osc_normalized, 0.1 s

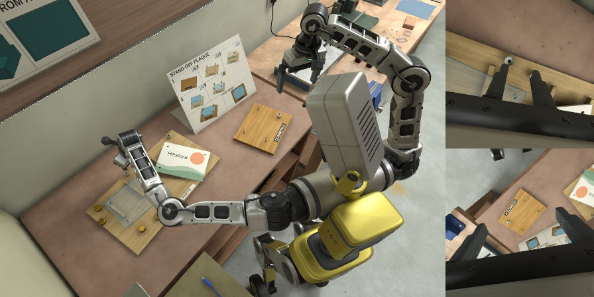R 340 20 435, 0 0 -100, 0 100 0, 110. L 499 606 88, 26 22 -94, 65 -76 1, 36. Base. Camera -204 481 1030, 54 -21 -81, -37 -93 0

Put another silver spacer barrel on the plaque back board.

[0.000, 0.000, 0.000, 0.000, 0.000, 0.000, -1.00, -0.001, 0.032, -0.064, 0.004, 0.004, 0.050, 0.34, 0.000, 0.000, 0.000]
